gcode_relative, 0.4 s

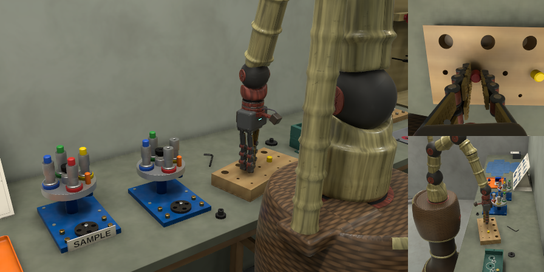R 441 -96 70, 0 0 -100, 28 -96 0, 15. Base. Camera -416 675 618, 76 -53 -37, -57 -82 1

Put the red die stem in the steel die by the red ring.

G91 G1 X1.6 Y14.7 Z55.2 A0.0 B-0.1 C0.5 S0.0
